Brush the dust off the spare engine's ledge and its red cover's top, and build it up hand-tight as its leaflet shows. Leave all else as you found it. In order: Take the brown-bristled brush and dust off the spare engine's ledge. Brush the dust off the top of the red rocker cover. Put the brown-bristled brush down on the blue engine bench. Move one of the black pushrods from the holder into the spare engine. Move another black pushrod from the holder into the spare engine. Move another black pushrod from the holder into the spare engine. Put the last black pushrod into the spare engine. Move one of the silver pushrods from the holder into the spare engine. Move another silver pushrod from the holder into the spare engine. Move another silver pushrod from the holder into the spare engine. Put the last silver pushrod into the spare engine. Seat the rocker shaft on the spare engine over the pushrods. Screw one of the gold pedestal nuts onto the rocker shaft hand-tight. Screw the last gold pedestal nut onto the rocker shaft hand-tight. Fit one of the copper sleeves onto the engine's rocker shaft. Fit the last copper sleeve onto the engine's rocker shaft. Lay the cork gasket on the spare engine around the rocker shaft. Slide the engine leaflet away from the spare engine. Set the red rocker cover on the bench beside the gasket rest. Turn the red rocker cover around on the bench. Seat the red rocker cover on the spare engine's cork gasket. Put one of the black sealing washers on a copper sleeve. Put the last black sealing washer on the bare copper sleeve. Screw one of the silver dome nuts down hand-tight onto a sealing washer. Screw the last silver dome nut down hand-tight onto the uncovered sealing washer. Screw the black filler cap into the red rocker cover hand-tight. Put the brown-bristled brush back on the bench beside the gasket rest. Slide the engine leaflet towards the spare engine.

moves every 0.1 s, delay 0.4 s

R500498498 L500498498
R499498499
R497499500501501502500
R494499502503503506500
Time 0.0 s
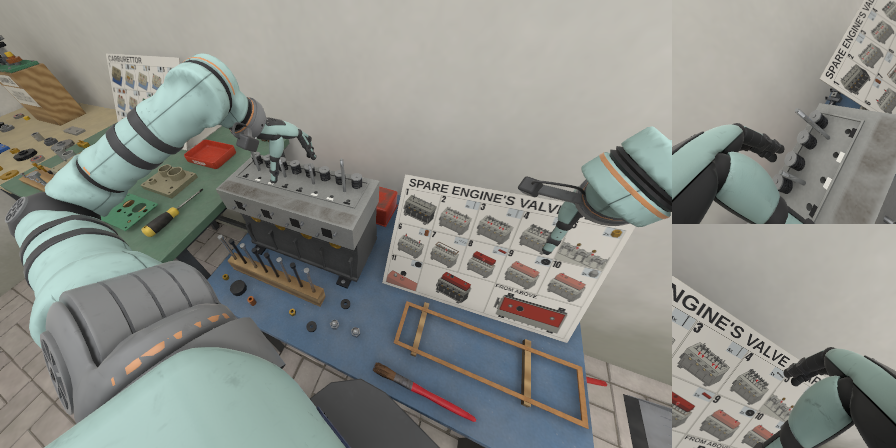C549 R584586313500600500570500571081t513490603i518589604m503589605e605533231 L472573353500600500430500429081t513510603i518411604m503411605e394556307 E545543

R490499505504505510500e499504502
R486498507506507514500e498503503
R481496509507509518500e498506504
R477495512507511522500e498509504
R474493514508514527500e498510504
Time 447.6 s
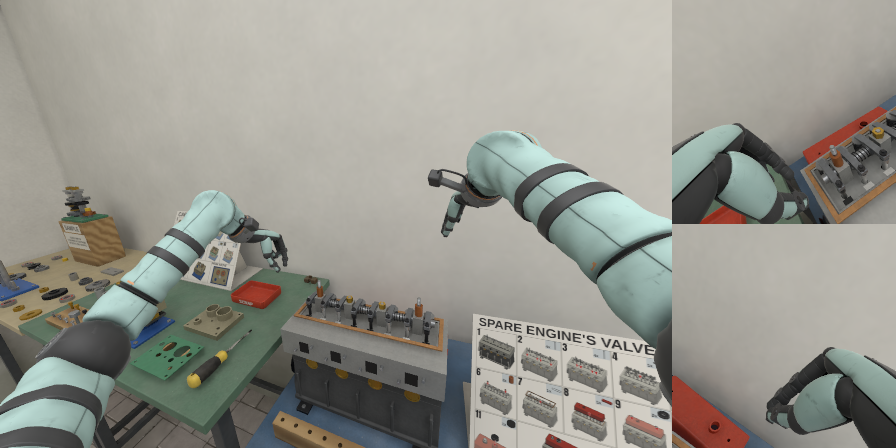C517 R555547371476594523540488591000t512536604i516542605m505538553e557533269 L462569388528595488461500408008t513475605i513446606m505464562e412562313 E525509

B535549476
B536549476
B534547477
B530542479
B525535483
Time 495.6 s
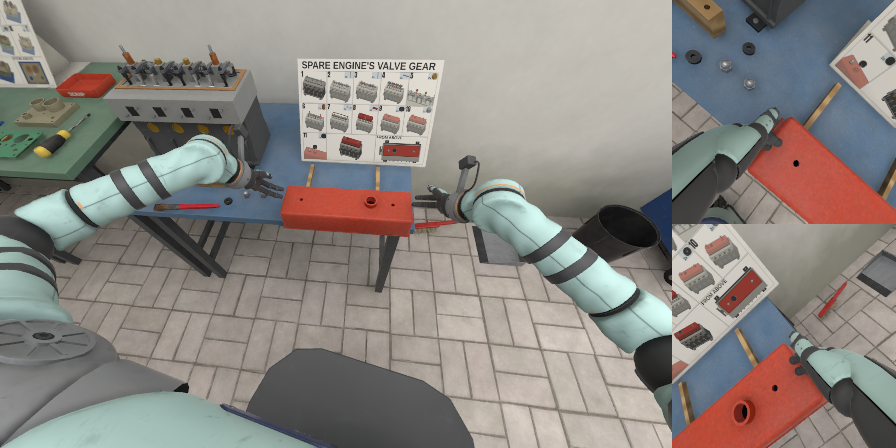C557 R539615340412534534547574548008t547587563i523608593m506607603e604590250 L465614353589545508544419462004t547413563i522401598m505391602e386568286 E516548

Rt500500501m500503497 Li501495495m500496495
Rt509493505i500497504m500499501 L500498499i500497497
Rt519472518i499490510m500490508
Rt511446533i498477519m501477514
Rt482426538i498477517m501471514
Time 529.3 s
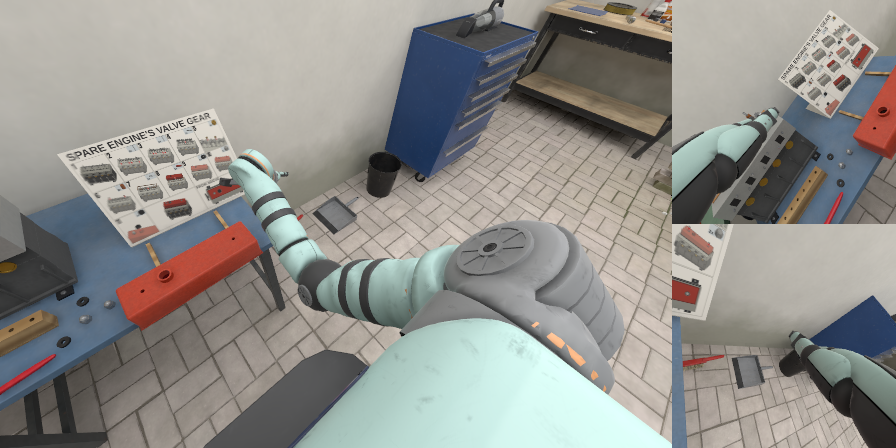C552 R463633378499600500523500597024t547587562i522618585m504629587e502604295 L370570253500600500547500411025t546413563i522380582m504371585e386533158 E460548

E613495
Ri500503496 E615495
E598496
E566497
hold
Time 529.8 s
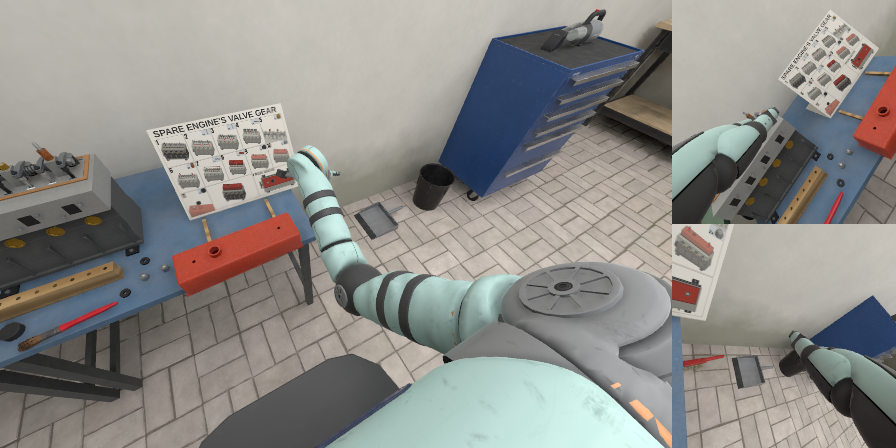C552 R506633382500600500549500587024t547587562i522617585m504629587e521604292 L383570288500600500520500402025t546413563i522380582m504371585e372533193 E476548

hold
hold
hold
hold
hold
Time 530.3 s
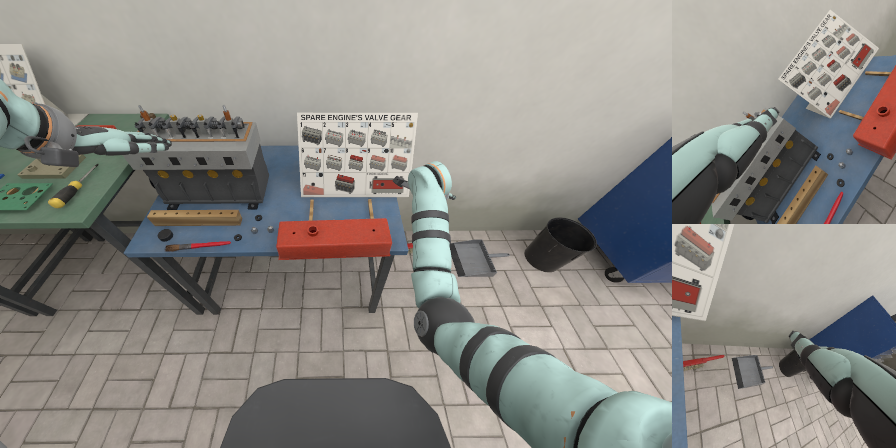C551 R569633366500600500581500559024t547587562i522618585m504629587e546604278 L418570330500600500478500402025t546413563i522380582m504371585e369533248 E500547

R493510497e504504497 L510508502499497494500
R484522496501500501500e509508493 L519519505498493486500
R480530498503499507500e515509492 L524528508497490481500
R479534500505497513500e520510491 L527534510497489478500
R482530501508496519500i500499500e524511490 L527537510497488477500
R486523501509496523500i500502497e527511488 L526538510497488477500
R487518500510496525500e528510487 L527538510497488477500
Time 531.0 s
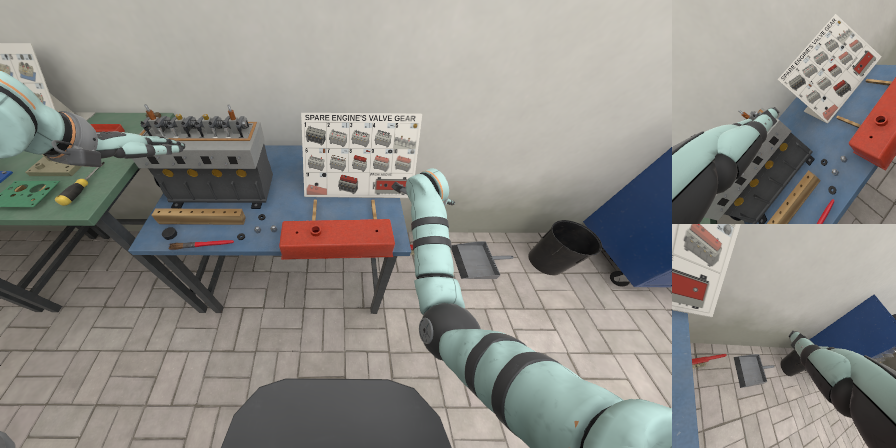C551 R567638365499600501581500559024t547587562i522618585m504629587e548606276 L423575332511599498483500402025t546413563i522380582m504371585e370536251 E500547

R485516498511496526500e529509486 L527539510497487477500
R484513495511496526500i501503496e529507484 L528539509497487477500
R484509492511495525500e529506483 L528539508497488477500
R485502488510495526500e526507480 L525541508497488477500
R487495484510496526500e520508478 L522543507497487477500
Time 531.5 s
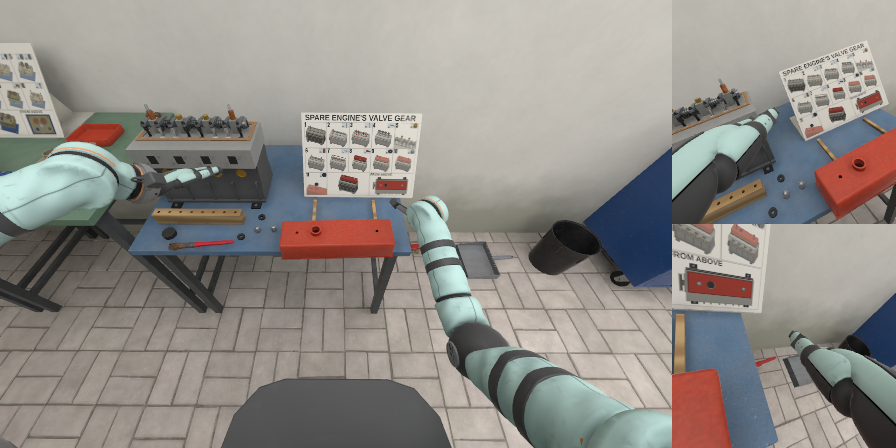C551 R556654366465593513574518565024t547587562i522617585m504629587e561612270 L439595338552585498504495400025t546413563i522380582m504371585e371556257 E500547

R491488483511496526500 L519545507497487477500
R495483483511496526500 L516547507497487477500
R497481483510496525500 L514549506497487477500
R498480484510495524500 L513548504497488477500
R499483488509496521500 L509540503497490481500
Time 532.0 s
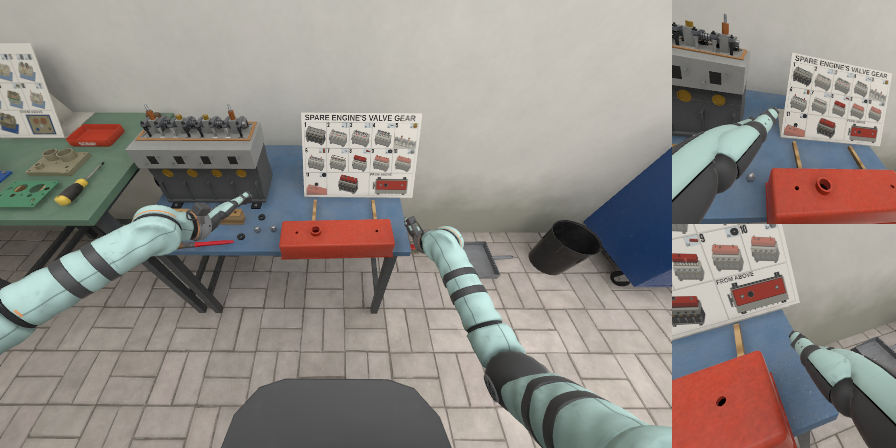C551 R545658361426563524555536575024t547587562i522618585m504629587e575616259 L454618344583555509523481404025t546413563i522380582m504371585e381584257 E500547

R501487492507498516500 L502529503498492488500
R501491495504499509500 L496515502499495494500
Le502497506
Ri500499500
R500498499i500502497
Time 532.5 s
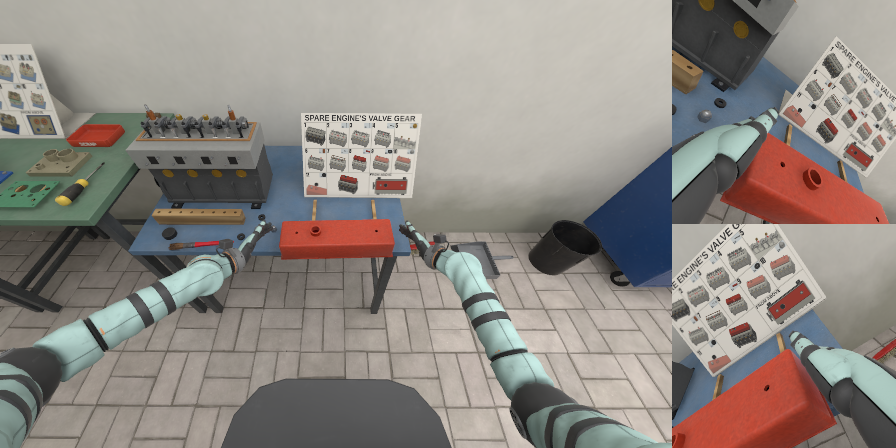C551 R542648353406521525532540586024t547587562i522618585m504629587e581618249 L463642348595517526530463412025t546413563i522380582m504371585e392596260 E500547

hold
L501499500
R500505499 L501505501
R501516499 L502516502500500501500
R498519499501501500500 L506519502
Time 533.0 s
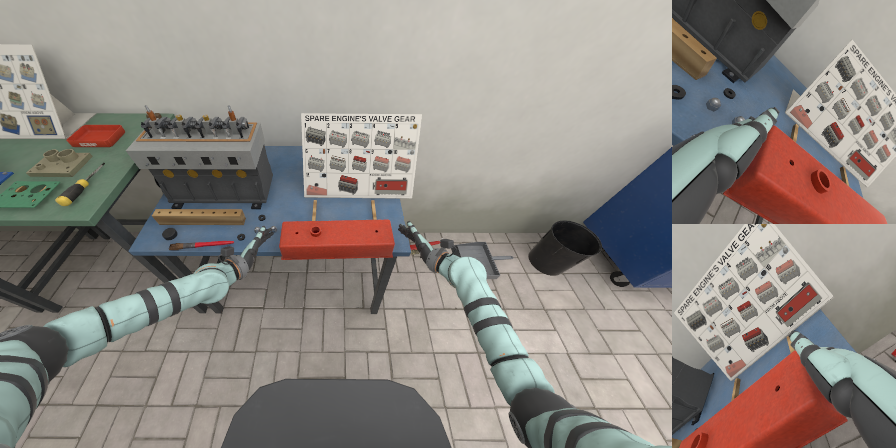C551 R542646352404513525528540587023t547587562i522617586m504629587e580619248 L462646349595512530532461414025t546413563i522380582m504371585e393595264 E500547

R492515499 L510514501500499501500
R489509498 L511508501
R489502498 L511503500
R489499499e500501501 L512499499
R488498499i500502497e503500502 L512498499m500500501
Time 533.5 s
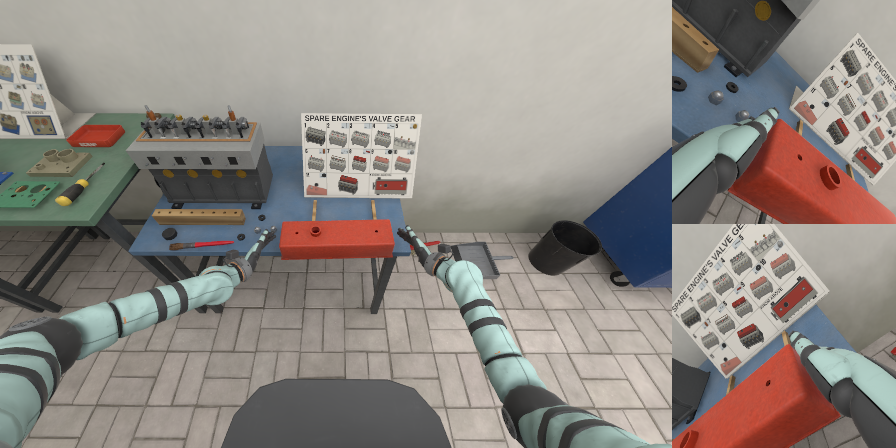C551 R542652352404512526528539587024t547587562i522618585m504629587e577619249 L463652349595512530532461414025t546413563i522380582m504371585e396596268 E500547

R487498499i500501498m500497503 L514498499m500501502
R485498499m500497503 L515498499
R486498499i500497503 L514498499i500505506m499506508
R488499499i500497503
R490498499i501496504m499495506 L510495498i499507510m498509511
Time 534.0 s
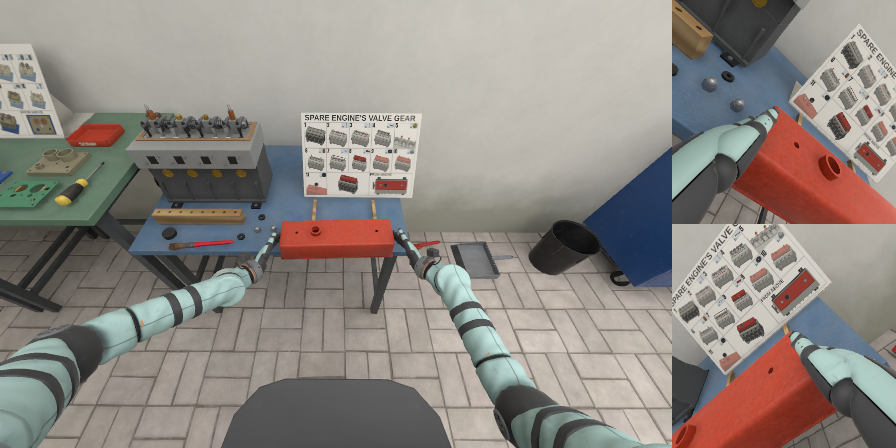C551 R536654352405513527530539587027t547587562i522621581m504631584e575620249 L468655350594513531534461414028t546413563i522377578m504368581e401601266 E500547

R490495499i501496504m499494506 L510493498500504498500i498509511m497510512
R490492499499495502500i500495504m499494506 L511490498i498509512m497510512
R491488499m500493506 L511486497m498511514
R492484498i502494505 L513481496m499513515
R493481498i503494505m503490510 L514477496i501511513
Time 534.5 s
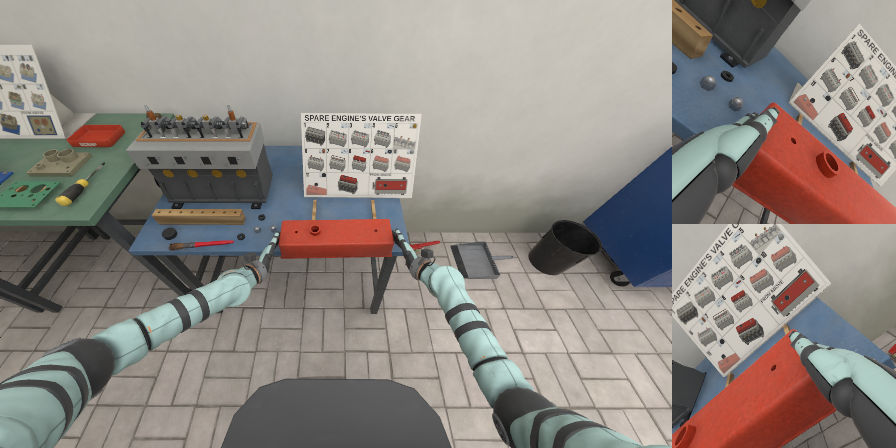C551 R534655352406514530533538586029t547587562i522624578m504633581e574620248 L470655351593515534537462415031t546413563i524374574m505365577e404605263 E500547

R493483497i504492508m503489512 L513477495i502512513m502511512
Rm504486516 L512482495i502512513m503512513
R492493498i504491511m505485517 Li503512512m503512513
Ri505491512m505487516 Lm504511512
Ri505490512m505487516 Li504512512m504512513
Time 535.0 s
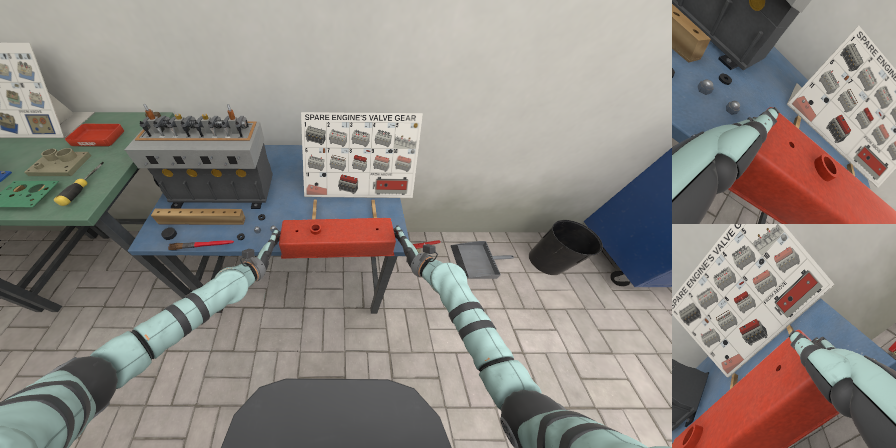C551 R534650351405514529532540586031t547587562i520625573m501635576e578620246 L470652350593514533536460416029t546413563i519376576m500367580e407610255 E500547

Ri505490512m505486517 Lm505513513
Ri505490513m504484518 Li505512512
Ri504489513m504484518 Li505513512m506513514
Ri504489513 Li506513513m506513514
Rm503484518 Li506513513m507514514
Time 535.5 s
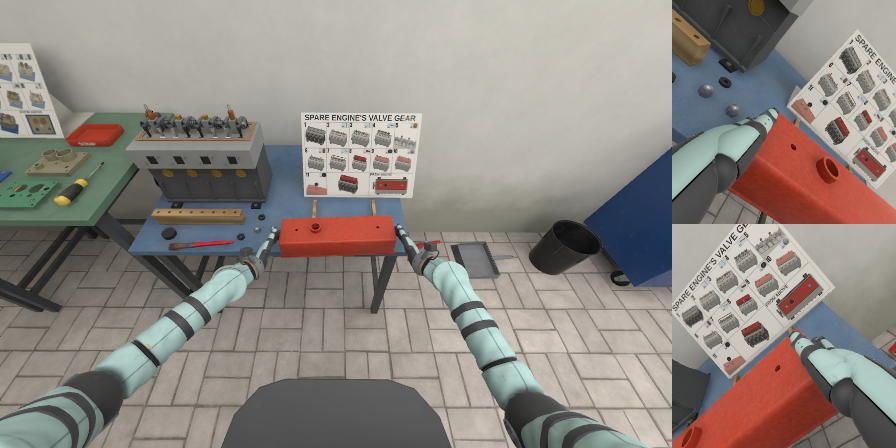C551 R534648351405514530533540586030t547587562i522625574m503634577e578619246 L469650350593515534537460416027t546413563i518378579m500369582e408612252 E500547

Ri503489512m503483518 Li506513513m506516515
Ri503489512m502482518 Li505514513
Ri503488513 Li504514513m505516515
Ri502488513m502481518 Li504514513m504516515
Ri502486514 Li503514513m504517515
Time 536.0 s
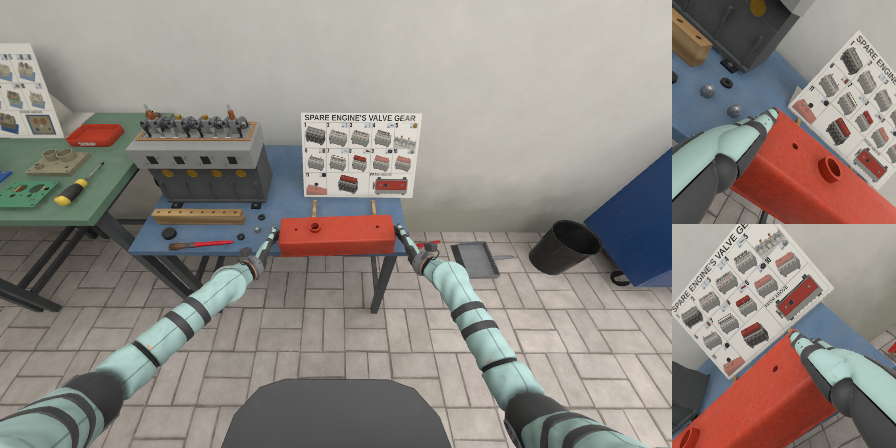C551 R535648351406514530533540585029t547587562i523624577m505633580e578620246 L469650350593515534537460416027t546413563i521378579m503369583e408612252 E500547

R489493498i502485515m502481518 L517485496m503517515
R489485498i502485515 L518477496i502515513
R489477498i502485514m502481518 L519468496
R489471497i502486513m502480518 L519463496503507498500m502517515
R488467497i502487513m502479518 L518461497
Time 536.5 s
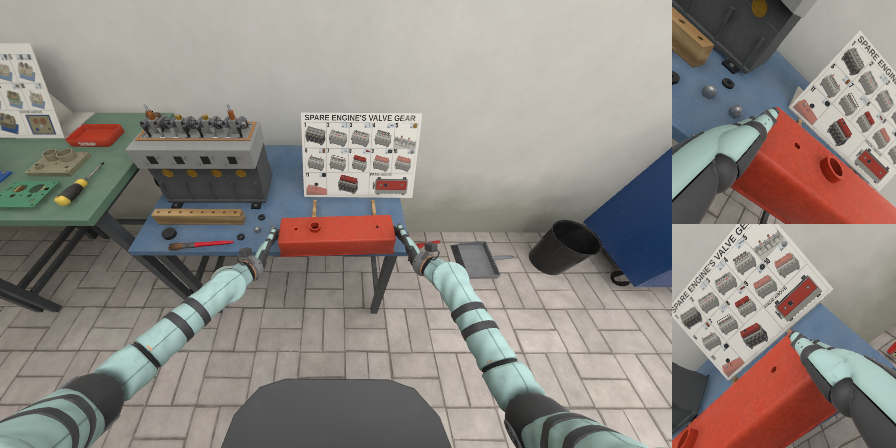C551 R535648351406514531534540585028t547587562i523622579m504632582e578620246 L468651350593515535538460416026t546413563i524379580m505370584e408612252 E500547

R487460497i502486513m502479518 L517455498i502514513
R487453497501494502500 L517448498m502518516
R487449497i502486513m502479518 L516446498
R486448496502494503500m502479518 L516446498503509497500i502515513
R486448496m502478518e503495514 L515447499i502515513
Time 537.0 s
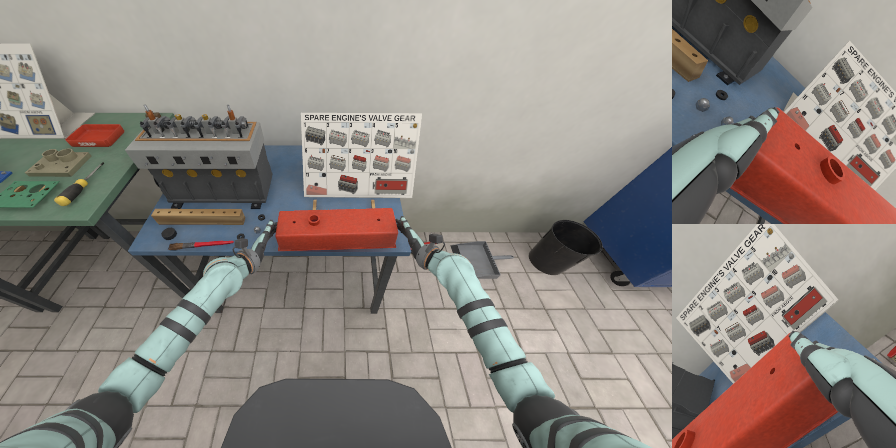C551 R535638351406515531534540585027t547587562i523621581m504630584e581619245 L468640350592516536539460417025t546413563i523379581m504370585e412616246 E500547

R486449497502494503500i502486512 L514447499m503520517
R486449497 L514447498502509498500i502516514
R486448496 L514448498
R486448496502493502500i502485513m502477519 L514448498m503521518
R486449496i502485513m503477519 L514448497502509497500
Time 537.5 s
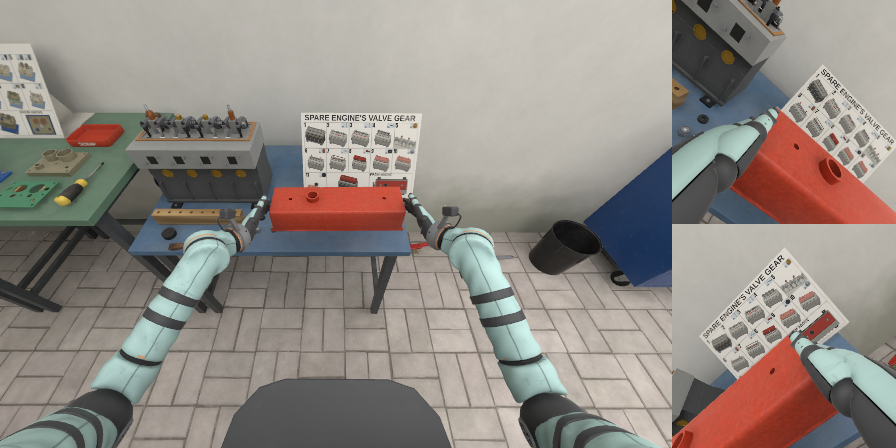C551 R535614351407515533536540584026t547587562i523621581m503630584e583618246 L469615351592515535538461416026t546413563i523379580m504370584e411615248 E500547

R487449496502493503500 L514448497
R486449496m503476519 L514449497
R486449496502493503500 L514449497502509497500i502517514m502522518
R487451496e503479531 L513451497m502522519
R487459496i502484513 L513459497502509498500i501517515m502523519
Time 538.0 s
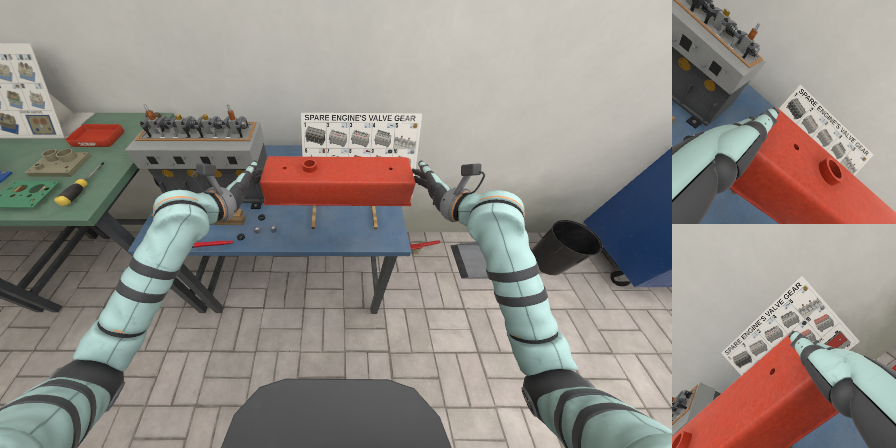C551 R535588350408516535539540583026t547587562i522621581m503630584e587613256 L469589351593516534537461416026t546413563i523379580m504370584e406608258 E500547

R486470496m503475519 L514469496
R486482496m503475520 L514481495502509497500i502517515m503524519
Ri502484514
R487495496 Li502518516m503525520
Rm503474520
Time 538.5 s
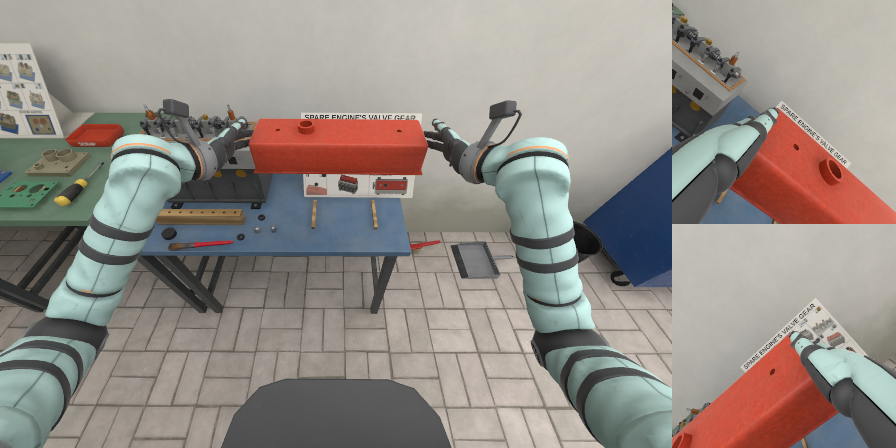C551 R535565350408515537540540583026t547587562i522621581m503630584e592603270 L469565352593516533536461415026t546413563i522379580m504370584e401596272 E500547

Li502518516m503525520
Rm503473521 Li502519516
Ri502483515 Lm503526520 B501501500
Rm503473521 Li503518515 B501502500
Rm503472521 Li503519515 B502503500
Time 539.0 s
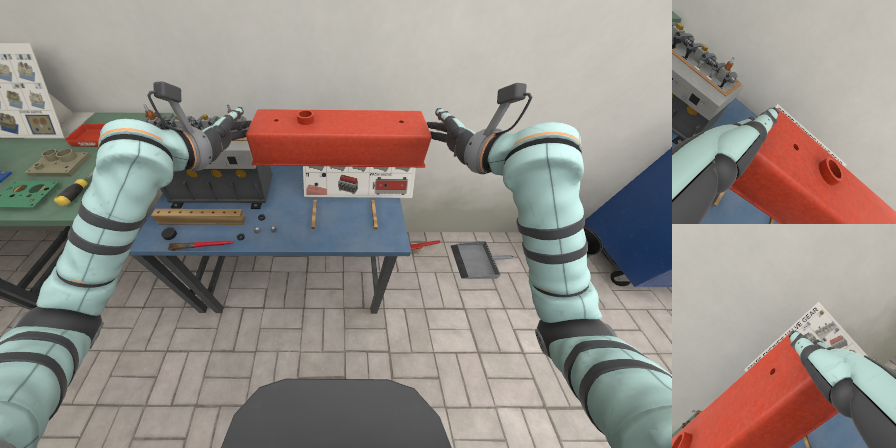C551 R535561350408515537540540583026t547587562i522621580m503630584e593601272 L469562352593516532536461415026t546413563i522379580m503370584e400594273 E500547

Lm503526520 B503504499
B503506499
Rm503471521 Lm504526520 B504507500
B504507500
Li503519515 B504508500
Rm503471521 Lm503527521 B505509500
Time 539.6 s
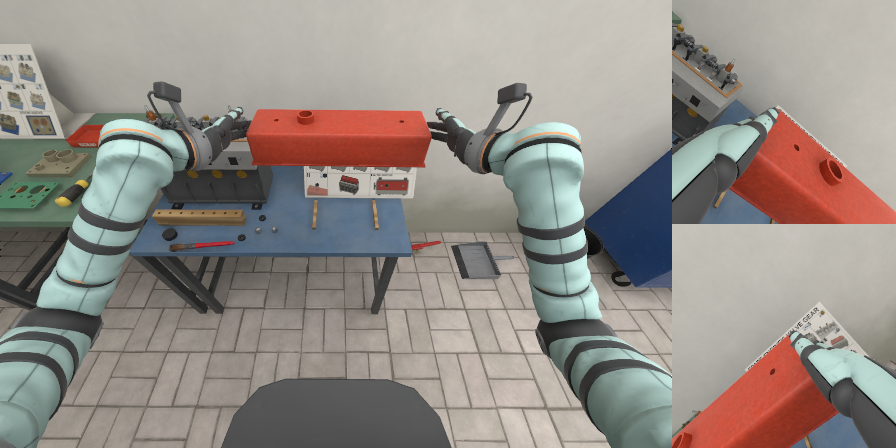C551 R535561350408515537540539583026t547587562i522621581m503630584e592601272 L469562352593516532536461415025t546413563i522380581m503371585e400594274 E500547

L514495495 B506509500
Li502519515 B505508500
B505508500
Ri503483515 Li502519515 B505508500
B504507500
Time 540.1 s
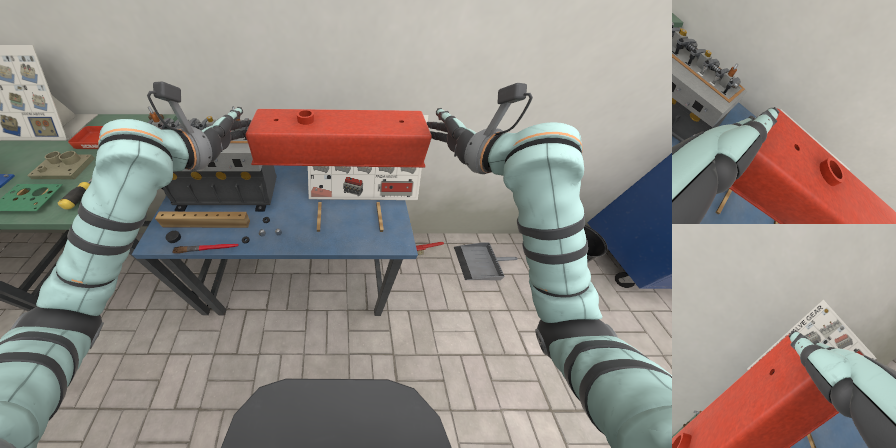C551 R535561350408515537540539583026t547587562i522621581m503629585e592601272 L469562352593516533536461415025t546413563i523380581m504371585e400594273 E500547

Rm504471522 B503506500
Ri502484514m503470522 B503505500
B503504500
Rm503470521 Li501519516 B502503500
hold
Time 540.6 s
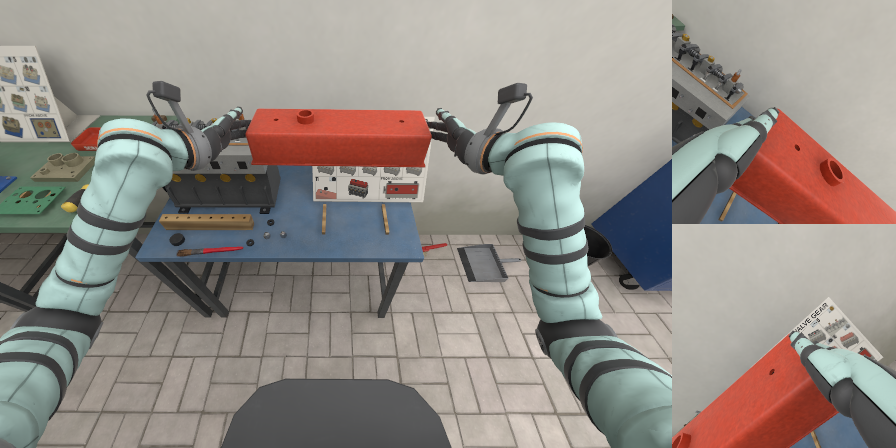C551 R535561350409515537540539583026t547587562i523621581m504629585e593601272 L469562352593516533536461415025t546413563i523380581m504371585e400593273 E500547

Li501518516
Ri502484513 B501501500
Li502517515 B502503500
Rm502470521 Li501520516m503527520 B502504500
Ri501484513 Li501521516 B503505499
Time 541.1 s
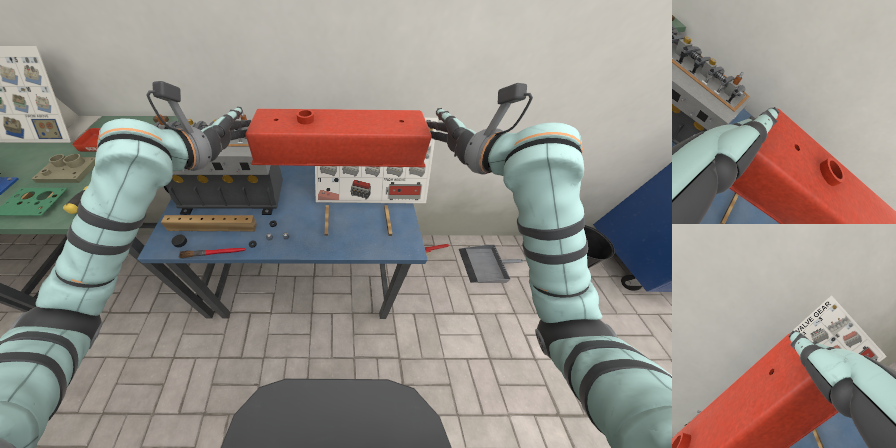C551 R535561350409515537540539583026t547587562i523621582m504629585e593601271 L469562352593516533536461415025t546413563i523380582m504371585e400593273 E500547

B504506499
Ri501485513 Li502519515m502527519 B504507500
Li502517514 B504508500
B505509500
Li502517513m503526519 B505509500
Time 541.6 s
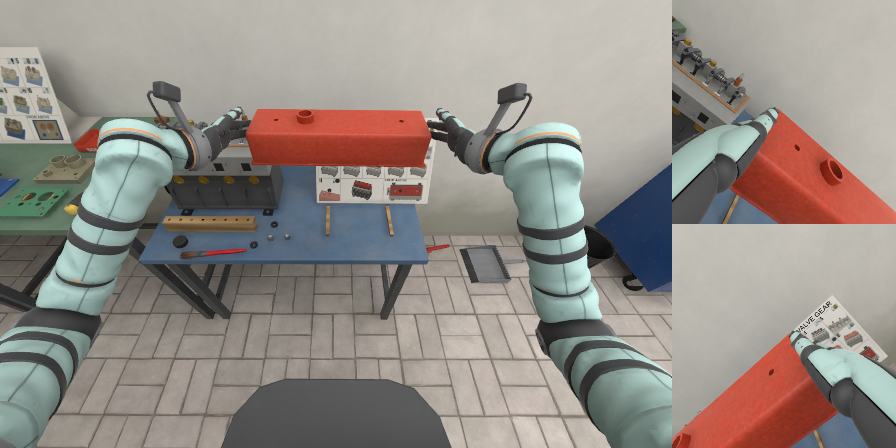C551 R535561350409515538540539583025t547587562i523620582m504629586e592601272 L469561352593516533536461415025t546413563i522380582m504371586e400594273 E500547

Li502517513m503527519 B505508500
L515496496 B505508500
Li502516513 B505508500
Li502517514 B504507500
Ri502485512 B504506500
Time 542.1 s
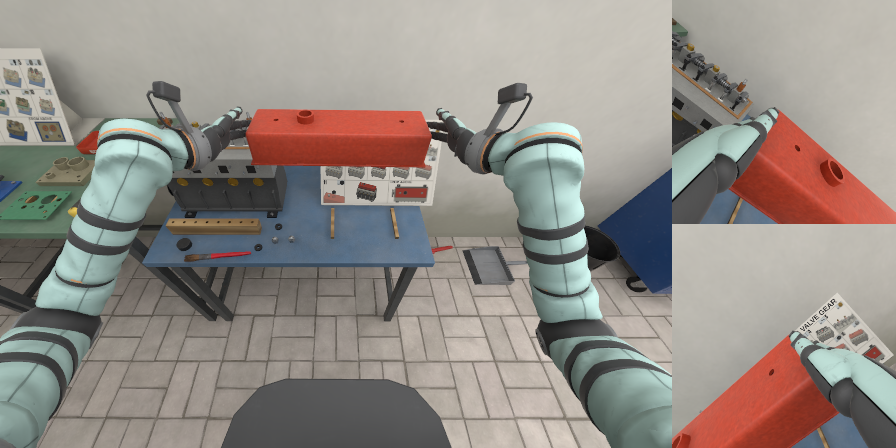C551 R535561350409516538541539582025t547587562i522620582m503629586e593601272 L469561352593516533536461415025t546413563i522380582m503372586e400593273 E500547

B503505500
Ri502486512 Li502516514m503527520 B502504500
Ri502485513m503471521 B502503500
Ri502486512
Ri502485513
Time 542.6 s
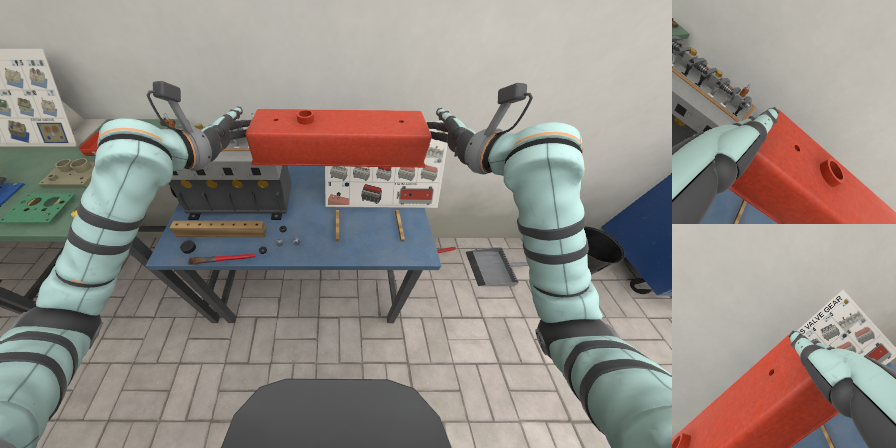C551 R535561350409516538541539583025t547587562i522620582m503629586e593601272 L469561352593516533536461415025t546413563i522380582m503371585e400593273 E500547

Ri502486513 B501501500
B502503500
B502504500
Rm503470521 B503505500
Ri502486512 Li502517514m504528521 B504507500
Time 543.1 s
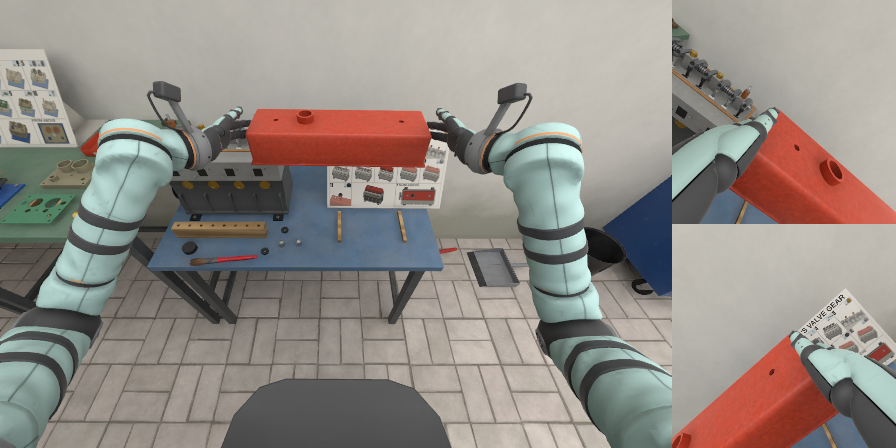C551 R535561350409516537540539583025t547587562i522620581m503629585e593601272 L469562352593516533536461415025t546413563i522379581m503371585e400593273 E500547

B504508499
Rm504469521 B504508499
Ri502486512 B505508500
B505508500
B505508500
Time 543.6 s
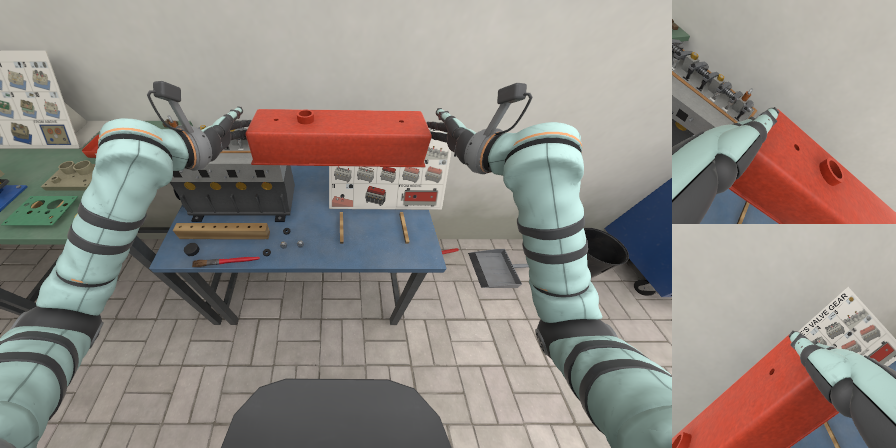C551 R535561350408515537540539583026t547587562i522621581m503629585e592601272 L469561352593516532536461415025t546413563i522379581m503371585e400593274 E500547

Lm503528521 B505508500
Rm503470521 B505508500
B504507500
B504506500
B503505500
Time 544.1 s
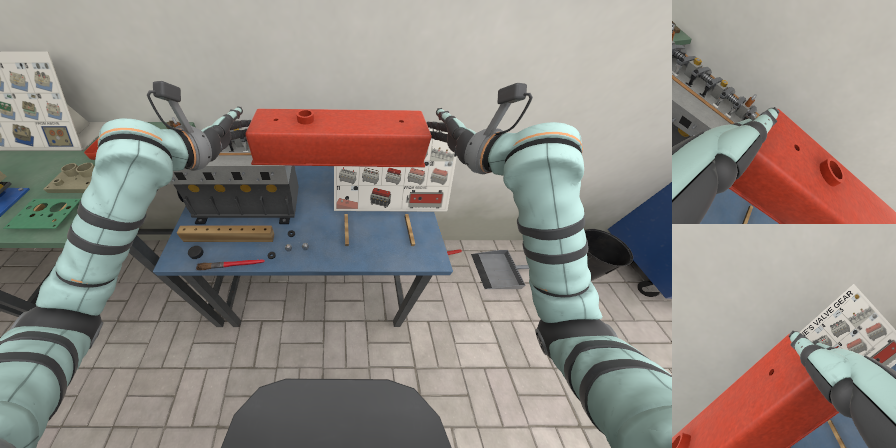C551 R535561350409515537540539583025t547587562i523620582m504629585e593601272 L469561352593516533536461415025t546413563i523380581m504371585e400593273 E500547

B502504500
Ri502487512 Li502516513m503529521 B501503500
hold
B501501500
Rm503471521 B501502500
